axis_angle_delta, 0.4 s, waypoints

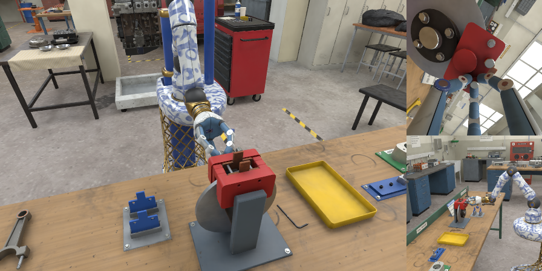R 690 -56 238, 99 0 -14, 14 0 99, 13, tips 0 -13 147, 13 8 147, -14 8 147. Base. Camera 1119 -224 608, -79 23 -56, 28 96 -1

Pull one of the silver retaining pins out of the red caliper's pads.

position: 0.1 0.0 -0.1; rotation: 0.00 0.99 0.11 0.6; gripper: 0.0; thumb: 0.0 1.9 -1.2; index: -2.4 -1.4 -1.8; middle: 2.6 -1.5 -1.8
base: 0.0 0.1 0.0
